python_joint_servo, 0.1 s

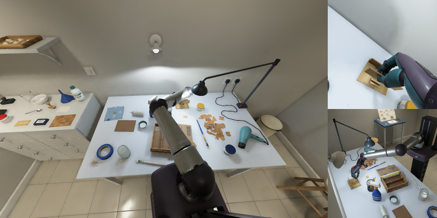R joints -14 84 -68 68 -71 -48 120, 722 -179 98, 0 0 -100, 99 -15 0, 0, tips 15 40 125, 24 55 126, 6 55 126, -10 42 57, -22 41 52. Torso joints 726. Base. Camera 20 137 848, 64 -14 -76, -21 -98 0
arm.servo_j([-0.242, 1.474, -1.191, 1.195, -1.232, -0.843, 2.094])
arm.gripper.move(0.000)
arm.move_thumb(0.015, 0.040, 0.125)
arm.move_index(0.024, 0.055, 0.126)
arm.move_middle(0.006, 0.055, 0.126)
arm.move_ring(-0.010, 0.042, 0.057)
arm.move_little(-0.022, 0.041, 0.052)
torso.move(0.726)
base.move(0.000, 0.000, 0.000)

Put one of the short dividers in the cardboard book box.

arm.servo_j([-0.325, 1.420, -1.223, 1.222, -1.311, -0.849, 2.194])
arm.move_thumb(0.016, 0.048, 0.122)
arm.move_index(0.023, 0.050, 0.124)
arm.move_middle(0.006, 0.050, 0.124)
arm.move_ring(-0.011, 0.042, 0.057)
arm.move_little(-0.021, 0.041, 0.053)
